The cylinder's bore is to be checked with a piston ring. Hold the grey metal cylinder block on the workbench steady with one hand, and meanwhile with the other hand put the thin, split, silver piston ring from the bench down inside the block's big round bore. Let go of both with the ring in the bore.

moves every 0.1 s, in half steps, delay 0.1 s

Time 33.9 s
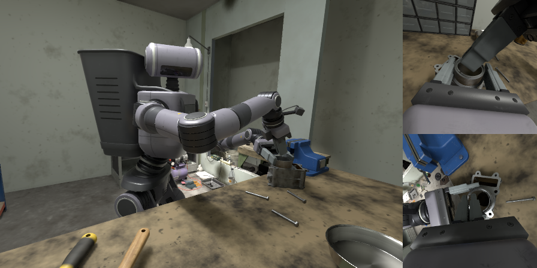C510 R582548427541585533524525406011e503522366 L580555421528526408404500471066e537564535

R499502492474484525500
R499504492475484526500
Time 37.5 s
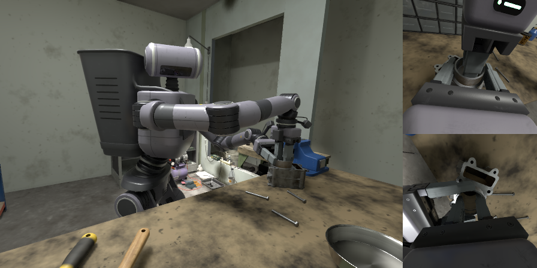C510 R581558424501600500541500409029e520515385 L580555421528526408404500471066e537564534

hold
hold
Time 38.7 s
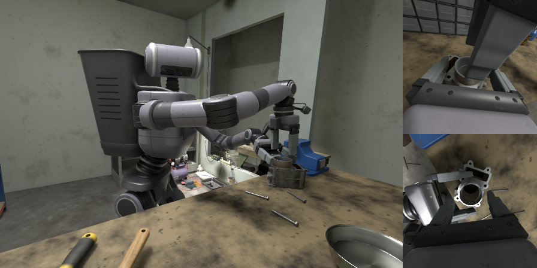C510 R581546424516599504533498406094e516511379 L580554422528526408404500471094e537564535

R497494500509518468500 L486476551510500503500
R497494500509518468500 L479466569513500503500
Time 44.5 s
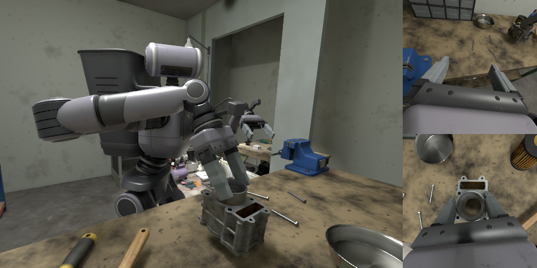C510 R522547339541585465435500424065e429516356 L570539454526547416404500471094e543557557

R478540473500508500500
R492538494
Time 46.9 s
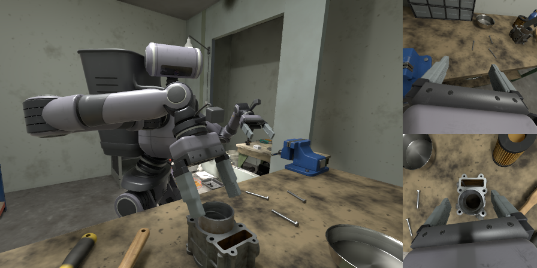C510 R514548333538584462429500429094e421515359 L570539454526547416404500471094e543557557

R459434539499500502500
R463448534
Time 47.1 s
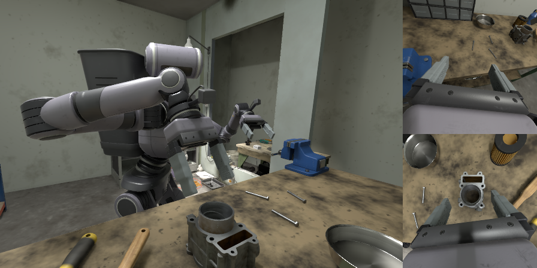C510 R509538338538584462429500430094e419516361 L570539454526547416404500471094e543557557

R474464525
R484476516
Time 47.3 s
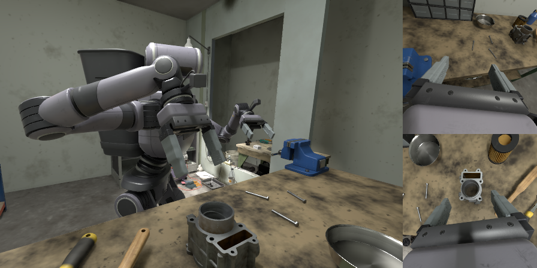C510 R505533342538584462429500430094e417516362 L570539454526547416404500471094e543557557

R494490508
R497498503
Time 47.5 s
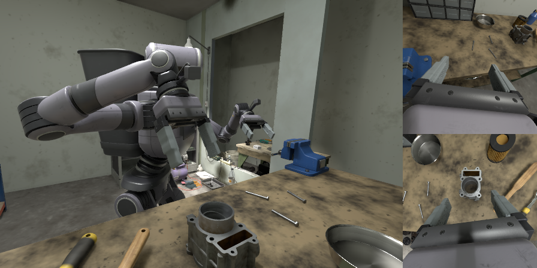C510 R504531343538584462429500430094e417516362 L570539454526547416404500471094e543557557

hold
hold
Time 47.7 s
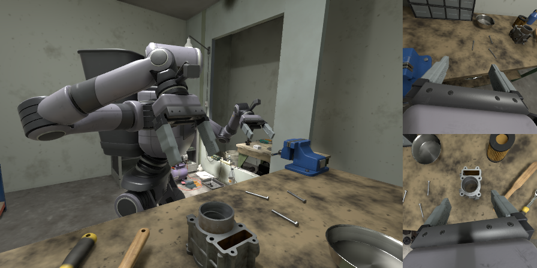C510 R504531343538584462429500430094e417516362 L570539454526547416404500471094e543557557

hold
hold
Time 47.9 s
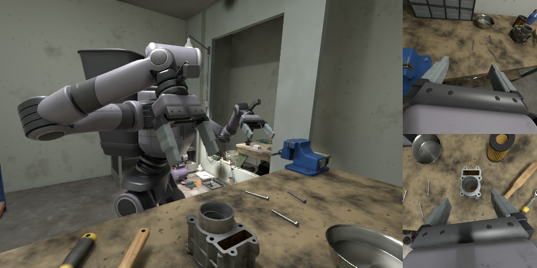C510 R504531343538584462429500430094e417516362 L570539454526547416404500471094e543557557

hold
hold
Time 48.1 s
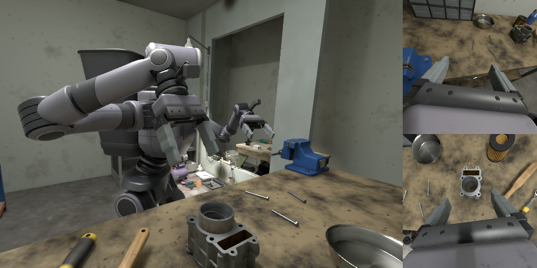C510 R504531343538584462429500430094e417516362 L570539454526547416404500471094e543557557

hold
hold
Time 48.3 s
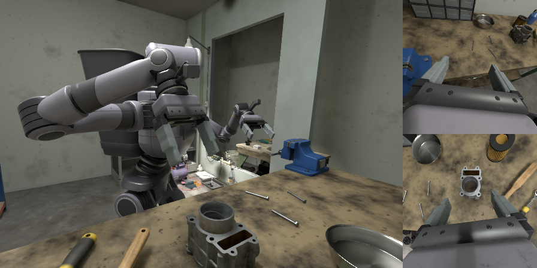C510 R504531343538584462429500430094e417516362 L570539454526547416404500471094e543557557

done
